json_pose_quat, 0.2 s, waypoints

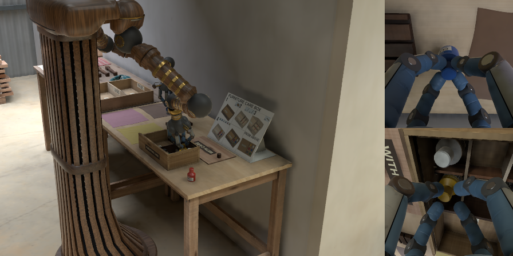R 429 -150 944, 27 14 -95, -69 72 -10, 29, tips 0 -24 178, 24 -1 178, 0 25 179, -25 0 179. L 664 397 956, 0 0 -100, -71 71 0, 19, tips 0 19 179, 19 0 179, 0 -19 179, -19 0 179. Base. Camera -843 -2199 2045, 50 77 -39, 84 -54 1
{"right": {"position": [0.429, -0.150, 0.944], "rotation": [0.154, -0.376, 0.914, 0.011], "gripper": 0.029, "thumb": [0.000, -0.024, 0.178], "index": [0.024, -0.001, 0.178], "middle": [0.000, 0.025, 0.179], "ring": [-0.025, 0.000, 0.179]}, "left": {"position": [0.664, 0.397, 0.956], "rotation": [0.000, -0.383, 0.924, 0.000], "gripper": 0.019, "thumb": [0.000, 0.019, 0.179], "index": [0.019, 0.000, 0.179], "middle": [0.000, -0.019, 0.179], "ring": [-0.019, 0.000, 0.179]}, "base": [0.000, 0.000, 0.000]}

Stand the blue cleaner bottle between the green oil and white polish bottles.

{"right": {"position": [0.428, -0.150, 0.958], "gripper": 0.031, "index": [0.025, -0.001, 0.179], "ring": [-0.026, 0.000, 0.179]}, "left": {"position": [0.659, 0.387, 0.976], "rotation": [-0.001, -0.382, 0.924, -0.001], "gripper": 0.004, "thumb": [0.000, 0.007, 0.172], "index": [0.001, 0.002, 0.169], "middle": [0.001, -0.003, 0.170], "ring": [0.000, 0.001, 0.169]}}
